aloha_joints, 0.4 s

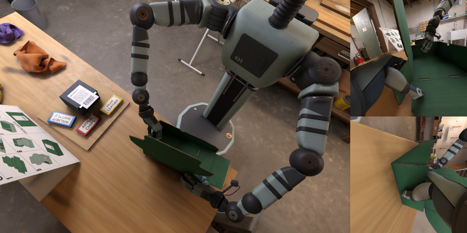R joints 95 41 44 92 -2 -15 -151, 536 -128 24, 57 16 -81, -29 96 -1, 7, tips 13 36 104, 17 55 104, 3 56 104, -11 55 102. L joints 68 34 75 51 5 -61 -79, 535 124 29, -38 -64 -67, -61 72 -34, 76, tips 12 4 103, 18 -81 106, 3 -89 105, -11 -90 102. Torso joints 764. Base. Camera 726 71 805, -40 -22 -89, -65 75 11
[1.187, 0.597, 1.305, 0.882, 0.091, -1.073, -1.383, 0.95, 0.012, 0.004, 0.103, 0.018, -0.081, 0.106, 0.003, -0.089, 0.105, -0.011, -0.090, 0.102, 1.652, 0.713, 0.763, 1.610, -0.033, -0.258, -2.637, 0.08, 0.013, 0.036, 0.104, 0.017, 0.055, 0.104, 0.003, 0.056, 0.104, -0.011, 0.055, 0.102, 0.764, 0.000, 0.000, 0.000]

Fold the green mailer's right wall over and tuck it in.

[1.183, 0.590, 1.306, 0.870, 0.089, -1.078, -1.385, 1.00, 0.012, 0.006, 0.102, 0.018, -0.088, 0.104, 0.003, -0.089, 0.105, -0.011, -0.090, 0.102, 1.639, 0.716, 0.761, 1.603, -0.049, -0.264, -2.655, 0.00, 0.013, 0.047, 0.100, 0.017, 0.054, 0.104, 0.003, 0.056, 0.104, -0.011, 0.053, 0.102, 0.763, 0.000, 0.000, 0.000]
